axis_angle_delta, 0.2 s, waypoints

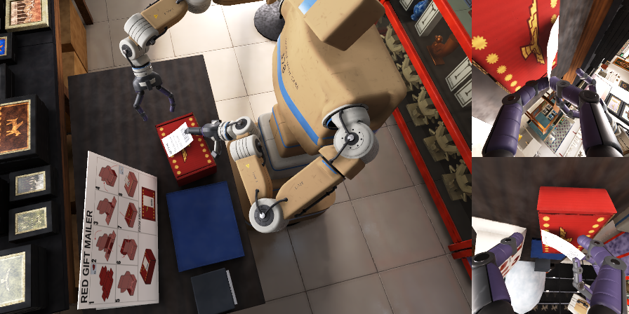R 521 -87 139, -9 53 -84, -99 -17 0, 78, tips 0 -47 146, 0 48 147. L 431 7 135, 71 -43 -56, 66 12 74, 0, tips 0 5 146, 0 -7 146. Base. Camera 445 562 1191, -13 -37 -92, -97 23 4

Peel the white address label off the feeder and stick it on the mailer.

right position: -0.4 4.1 -1.3; rotation: -0.11 -0.19 0.98 0.4; gripper: 7.8; thumb: 0.0 0.0 0.0; index: 0.0 -0.1 0.0
left position: -1.0 -0.2 -1.9; rotation: -0.26 0.97 0.00 4.1; thumb: 0.0 -1.2 -0.6; index: 0.0 1.7 -0.9
base: 0.0 0.1 0.0
